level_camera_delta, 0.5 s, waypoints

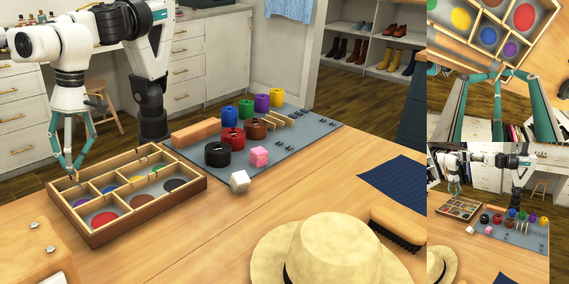R -339 467 708, -14 98 -11, -73 -18 -66, 9, tips 0 -6 199, 12 7 200, -12 7 200. Base. Camera 543, 0 49 87, 100 1 0

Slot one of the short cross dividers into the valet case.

R501507498509498498491t500513494i494488496m507487496 B500500500
